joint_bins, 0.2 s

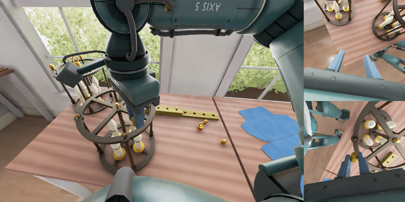R joints 118 20 -84 115 -59 92 -17, 289 -17 309, -2 0 -100, 91 41 -1, 20. L joints 123 75 -97 83 -66 98 -42, 452 432 355, 25 -35 -90, -82 -57 0, 51. Torso joints 380. Base. Camera 112 -18 516, 74 -16 -66, -21 -98 0

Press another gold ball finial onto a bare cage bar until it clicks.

126 113 126 122 124 124 133 22 128 128 128 128 128 128 129 119 128 128 128 128
